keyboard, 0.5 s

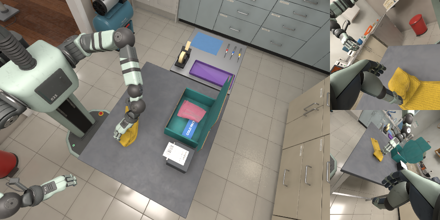R -371 774 33, 0 100 1, 82 -1 57, 40, tips 13 13 104, 17 66 105, 3 65 105, -10 66 102. L -173 845 289, -4 100 -4, 73 5 68, 74, tips 12 4 105, 18 -82 105, 3 -82 106, -11 -83 103. Base. Camera 929, 5 89 44, 100 -5 0

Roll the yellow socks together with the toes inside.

L> a7 f1 s6 i4 l4 z2
